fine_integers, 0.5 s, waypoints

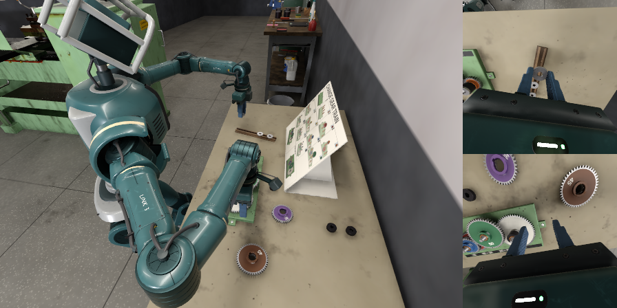R 310 -330 111, 0 0 -100, -52 -85 0, 50. L 514 161 112, 0 0 -100, 74 67 0, 27. Base. Camera 136 -712 687, 26 71 -66, 93 -37 -3
31035,-33005,11124,-30238,8495,-12,5034,51396,16087,11197,12726,28704,-10,2696,0,0,0

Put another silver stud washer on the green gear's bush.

31014,-32996,11139,-30241,8495,-24,5034,51395,16088,11197,12724,28700,-14,35,-381,3262,-1181
